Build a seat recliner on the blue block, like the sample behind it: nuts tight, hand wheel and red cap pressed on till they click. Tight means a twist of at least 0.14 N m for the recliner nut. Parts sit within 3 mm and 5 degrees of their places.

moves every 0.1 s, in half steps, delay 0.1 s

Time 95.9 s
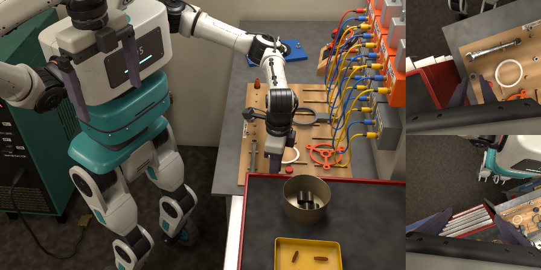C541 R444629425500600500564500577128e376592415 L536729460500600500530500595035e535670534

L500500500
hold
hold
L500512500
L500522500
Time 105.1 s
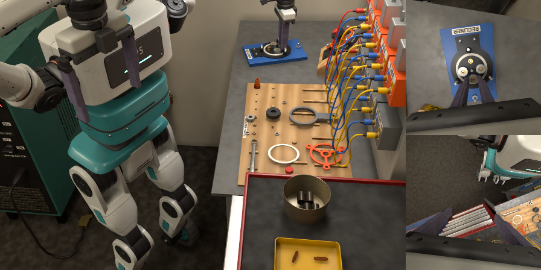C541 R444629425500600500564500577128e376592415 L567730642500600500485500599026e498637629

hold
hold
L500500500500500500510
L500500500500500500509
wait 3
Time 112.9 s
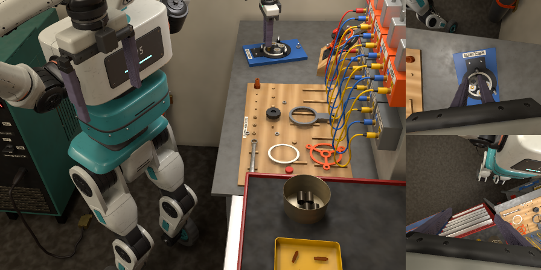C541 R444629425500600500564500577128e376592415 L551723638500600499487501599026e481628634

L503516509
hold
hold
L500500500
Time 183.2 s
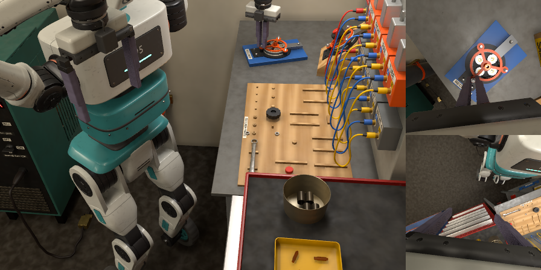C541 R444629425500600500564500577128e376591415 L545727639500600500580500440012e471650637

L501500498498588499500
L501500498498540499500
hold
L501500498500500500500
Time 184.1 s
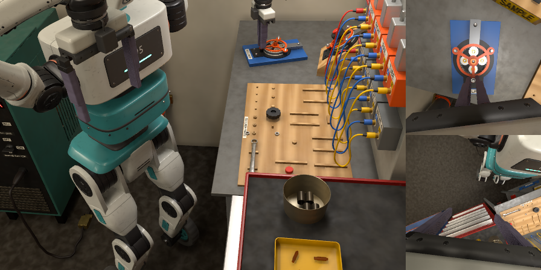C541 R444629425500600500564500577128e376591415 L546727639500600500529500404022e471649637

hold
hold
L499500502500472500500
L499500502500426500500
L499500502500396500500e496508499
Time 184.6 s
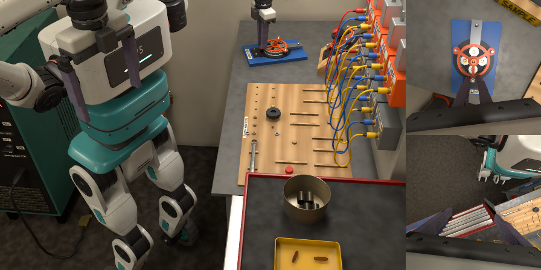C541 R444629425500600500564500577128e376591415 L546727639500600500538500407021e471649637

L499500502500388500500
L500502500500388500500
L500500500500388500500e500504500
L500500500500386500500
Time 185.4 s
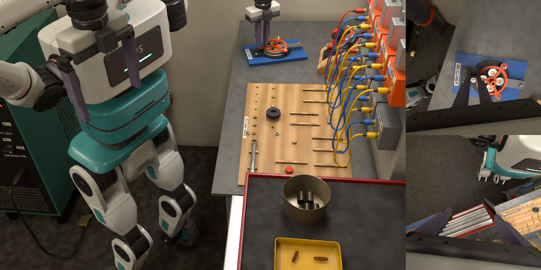C541 R444629425500600500564500577128e376591415 L546727639500600500587500550021e471650637

L500500500500388500500
L500500500500386500500
L500500500500386500500e500504500
L500500500500388500500
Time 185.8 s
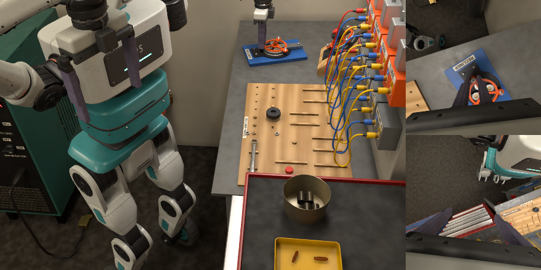C541 R444629425500600500564500577128e376591414 L545727639500600500518500598021e471651637

L500500500499388502500e498510499
L500500500500386500500
L500500500500386500500
L500500500500386500500e503508499
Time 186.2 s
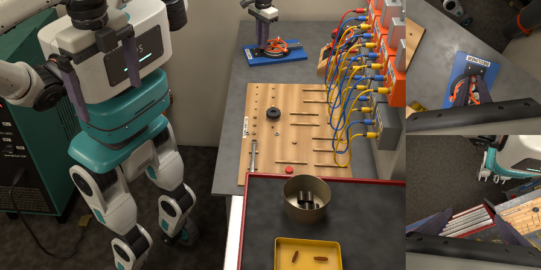C541 R444629425500600500564500577128e376590414 L546727639500600500436500577021e471653637

L500500500500386500500
L500500500500388500500
L500500500500388500500e496508499
L500500500500386500500
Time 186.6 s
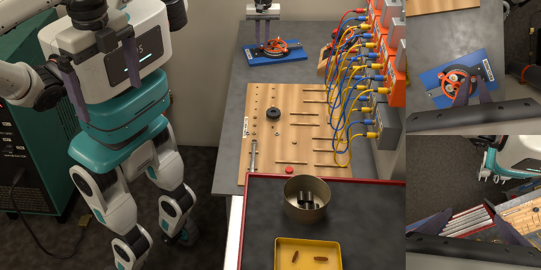C541 R444629425500600500564500577128e376591414 L545727639500600500400500501021e471653637

L500500500500386500500
L500500500500414500479e498508499
L500500500500460500500
L500500500500490500500
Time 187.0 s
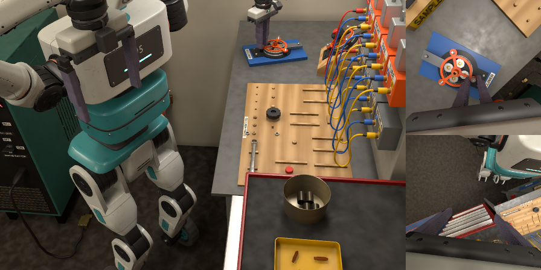C541 R444629425500600500563500577128e376591415 L546727639500600500429500429021e471655637

hold
hold
hold
L500500500501524498500
L500500500501568498500
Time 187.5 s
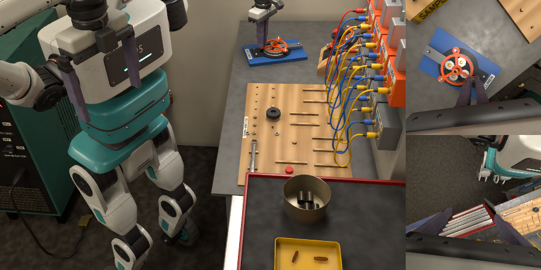C541 R444629425500600500564500577128e376591415 L545727639499600500433500426012e471656637

L500500500500596500500
L501500498500604500500e504496501
L501500498500604500500
L501500498500604500500
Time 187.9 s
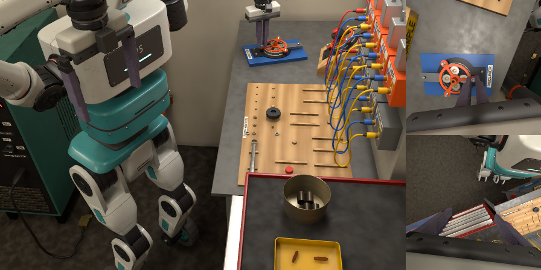C541 R444629425500600500564500577128e376591415 L545727639500600500402500481012e471654637

L501500498500606500500e500498500
L501500498500606500500
L501500498500606500500
L501500498500606500500e500498500
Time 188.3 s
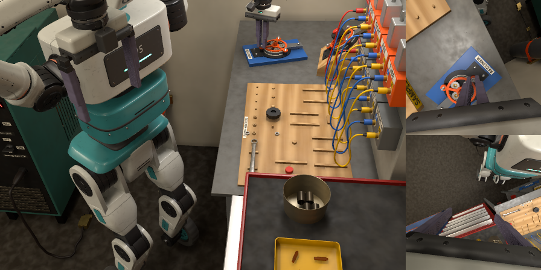C541 R444629425500600500564500577128e376591415 L545727639500600500419500558012e471653637

L501500498500604500500
L501500498500604500500
L501500498500606500500e500498500
L501500498500606500500
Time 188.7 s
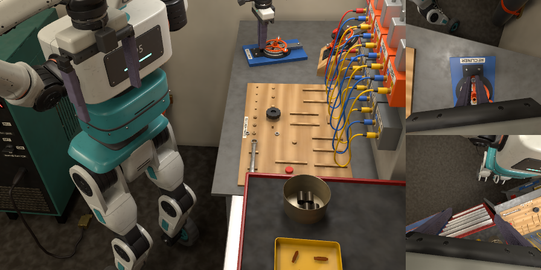C541 R444629425500600500564500577128e376591415 L545727639500600500486500599012e471651637

L501500498500604500500
L501500498500604500500e500500500
L501500498500604500500
L501500498500606500500
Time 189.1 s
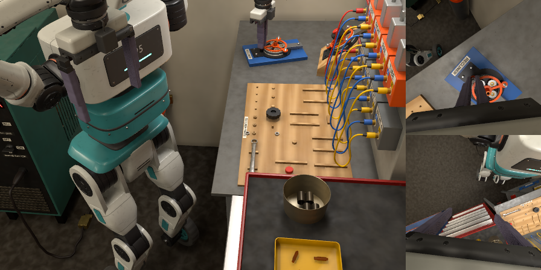C541 R444629425500600500564500577128e376591414 L545727639500600500570500572012e471651637

L501500498500606500500e500500500
L501500498500604500500
L501500498500580500500
L501500498500538500500
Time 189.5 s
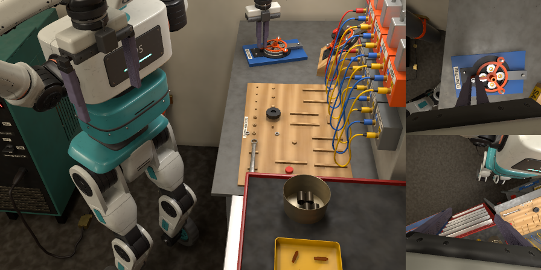C541 R444629425500600500564500577128e376591415 L545727639500600500600500502012e471650637

hold
hold
L501500498500522500500
L501500498500542500500
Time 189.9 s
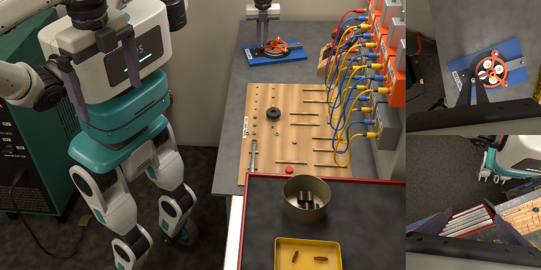C541 R444629425500600500564500577128e376591415 L545727639500600500600500492012e471650637

L501500498500548500500e500502500
L501500498500550500500
L501500498500550500500
L501500498498548499500
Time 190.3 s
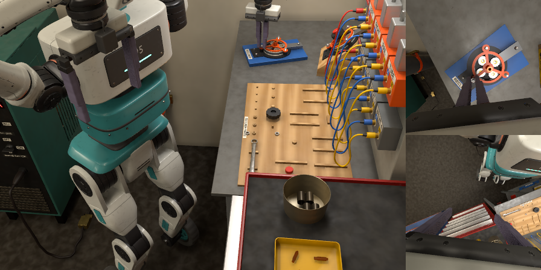C541 R444629425500600500564500577128e376591415 L545727639500600501591500458012e471650637

L501500498498536499500
L501500498500524500500
L501500498500520500500e503508499
L501500498500518500500
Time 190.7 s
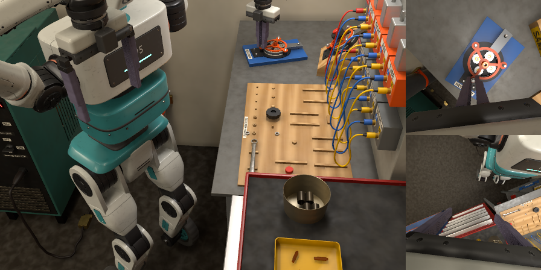C541 R444629425500600500564500577128e376591415 L545727639500600500577500436012e471649637

L501500498498518499500
L500500500500494500500
hold
hold
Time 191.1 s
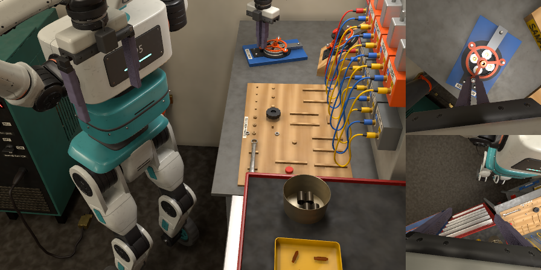C541 R444629425500600500564500577128e376591415 L545727639500600500572500431012e471650637

hold
hold
L500500500500506500500
L500500500500512500500
L500500500500510500500
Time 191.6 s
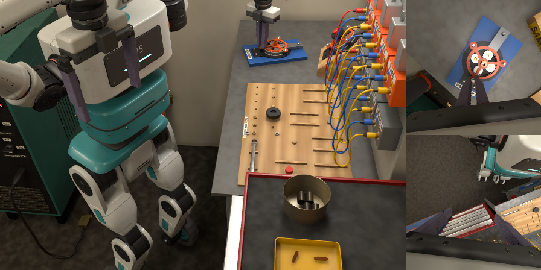C541 R444629425500600500564500577128e376591415 L545727639500600501573501432012e471650637

L500500500500506500500
hold
hold
L500500500500502500510
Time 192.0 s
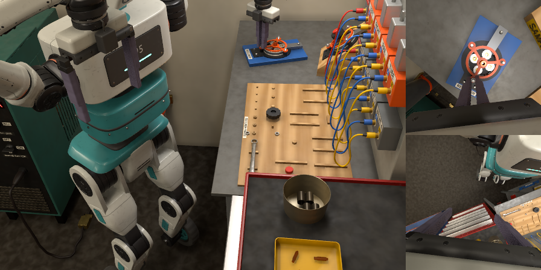C541 R444629425500600500564500577128e376591415 L545727639500600501570501429012e471649637

L500500500500502500509
hold
hold
hold
L500500500
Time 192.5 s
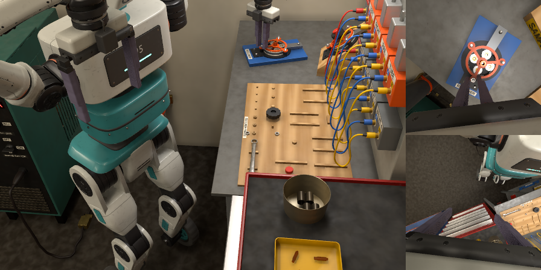C541 R444629425500600500564500577128e376591415 L545727639500600501570501428021e471649637

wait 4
L501484498500494500500
L501468491500488500500
L497470465500476500500
L497482433500462500500
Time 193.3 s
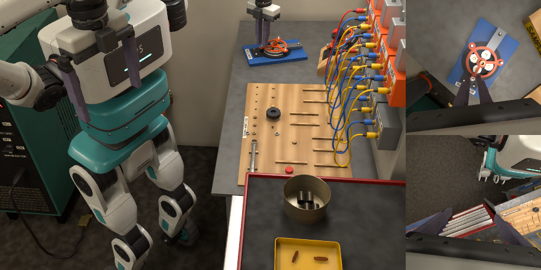C541 R444629425500600500564500577128e376591415 L545723637500600501574501433021e471648637

L498492410500458500500e510502499
L498498398500458500500e518504498
L499500393500456500500e529508496
L498500391497452501500
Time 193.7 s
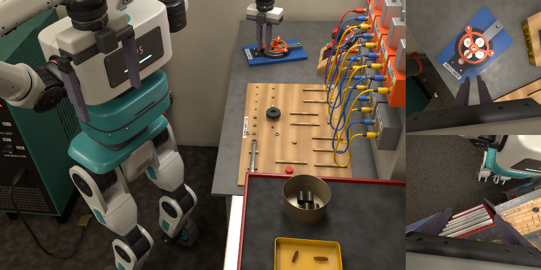C541 R444629425500600500564500577128e376591415 L545721620500600501590501456021e473648637

L497502392497450501500
R500500500 L497502392499450502500
L497500392500450500500
L499500393498450499500
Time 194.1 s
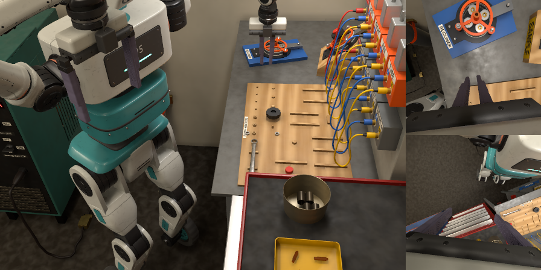C541 R444629425500600500564500577128e376591415 L545721595500600501600500492021e483648636

L499500393497452501500e571506473
L497500392499452502500
L497500392500450500500
L497500392498450499500
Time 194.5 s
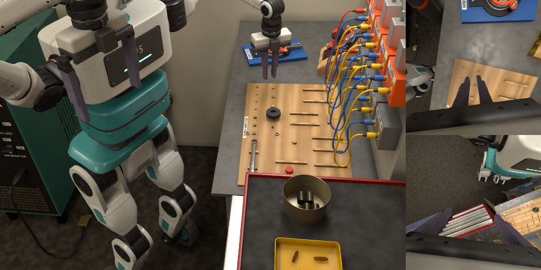C541 R444629425500600500564500577128e376591415 L545721572500600501596500529021e499648630

L499500393498450499500
L499502393497450501500
L497502392497452501500
L497500392500454500500
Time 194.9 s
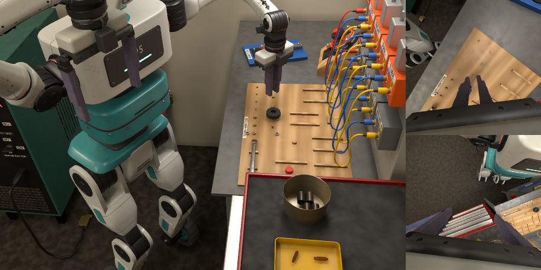C541 R444629425500600500564500577128e376591415 L545722548500600501578500562021e518647617

L499504393500456500500e568494408
L499512396498456499500e557494411
L498524410498454499500e544500419
L498532427498452499500e531504432
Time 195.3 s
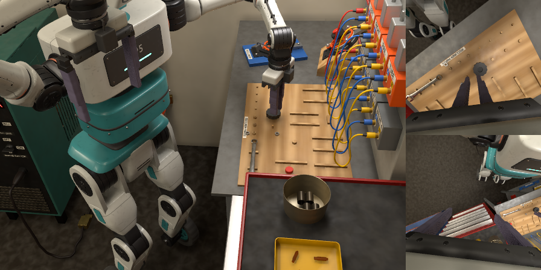C541 R444629425500600500564500577128e376590414 L545723524499600501552499585021e534646597

L499534454498456499500e516508458
L500534478498464499500
L500522493498480499500
hold
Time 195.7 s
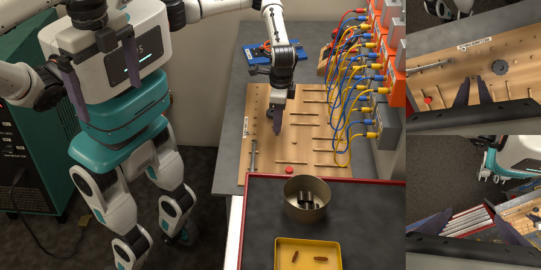C541 R444629425500600500564500577128e376591415 L545730512499600501522499598021e539648585

hold
hold
hold
L500510500500502500500
L500518500500506500500
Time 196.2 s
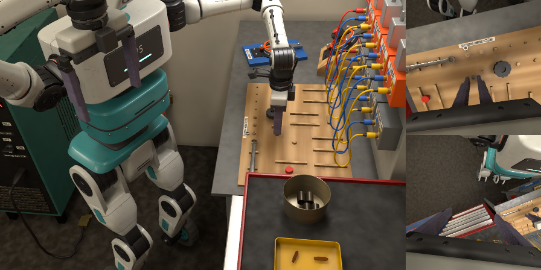C541 R444629425500600500564500577128e376591415 L545731512500600501520499598021e539649585

L500522500
L500518500
L500510500
hold
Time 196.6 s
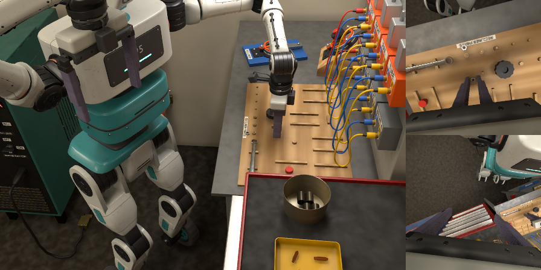C541 R444629425500600500564500577128e376591415 L545735512500600501522499598021e539650585

hold
L500500500499500502479
hold
L500500500500500500500
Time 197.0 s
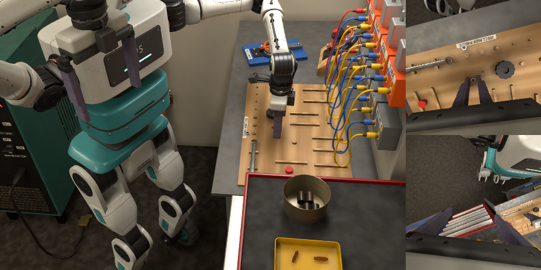C541 R444629425500600500564500577128e376591415 L545736512499600500522500598021e539650585

hold
hold
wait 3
L501474506500488500500
L503450517500476500500
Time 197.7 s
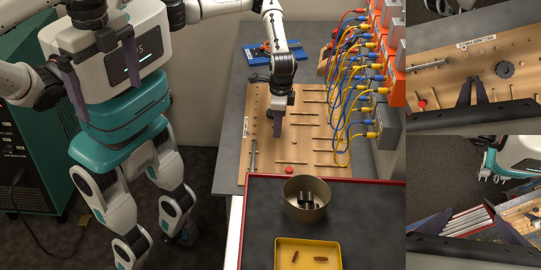C541 R444629425500600500564500577128e376591415 L545736512500600500522500598012e539650585

L509444537500468500500
L513450557500464500500
L517464579502464501500
L521476595502468501500
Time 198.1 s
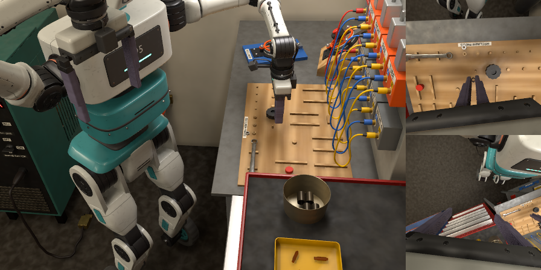C541 R444629425500600500564500577128e376591415 L547723522500600500496500600012e533647598

L522488604502468501500
L521496605502468501500
L522500604501468498500
L522500604501468498500
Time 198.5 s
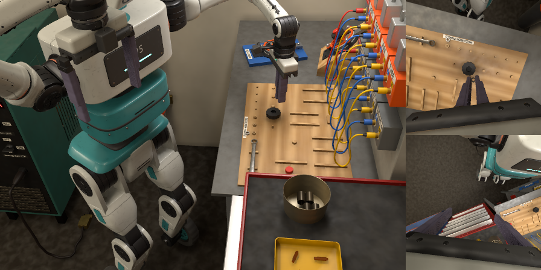C541 R444629425500600500564500577128e376591415 L551721543499600500474500597012e523647612

L521500605502468501500
L524500605502468501500e440504544
L524500605503468499500e441508538
L522500604503468499500e447508532
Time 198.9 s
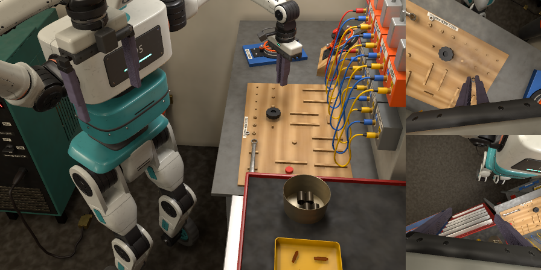C541 R444629425500600500564500577128e376591415 L556721569499600500448500586012e506648626

L522500604501468498500e453502527
L522500604501468498500e456500523
L522500604500468500500e465502517
L524498605502468501500e470504513
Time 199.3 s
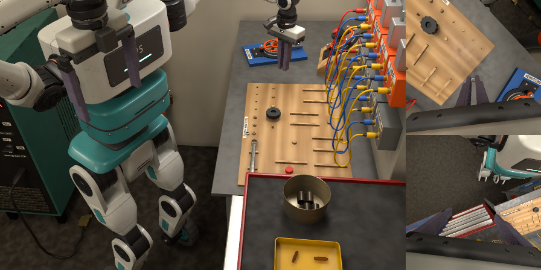C541 R444629425500600500564500577128e376591415 L560721589500600500431500572012e498648631

L524500605503470499500e480504508
L522502604503474499500e484502506
L522504601501476498500
L519506594501474498500
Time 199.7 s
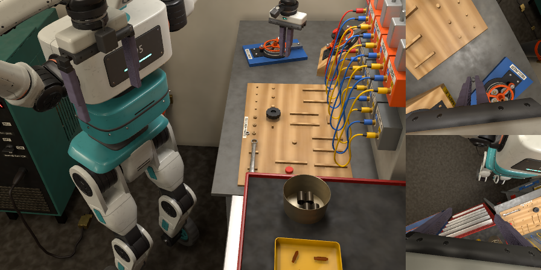C541 R444629425500600500564500577128e376591415 L565721613499600500416499555012e493649632

L514512572503470499500
L511514545503470499500
L507510522503482499500
hold
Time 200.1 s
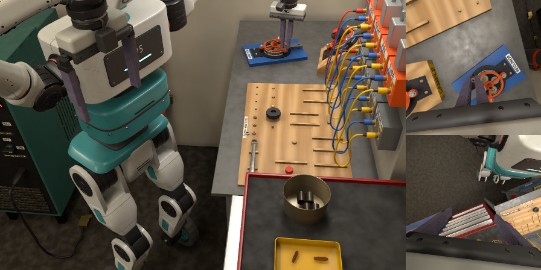C541 R444629425500600500564500577128e376591415 L568723629499600500406499535012e493649632

hold
hold
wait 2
L502502501
L502504501
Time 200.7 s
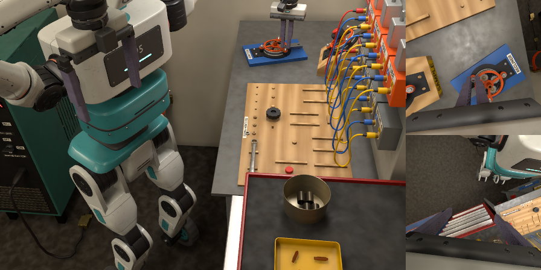C541 R444629425500600500564500577128e376591415 L568724630500600501406499533012e494649632

L500506500
L500508500
L500510500
L500508500
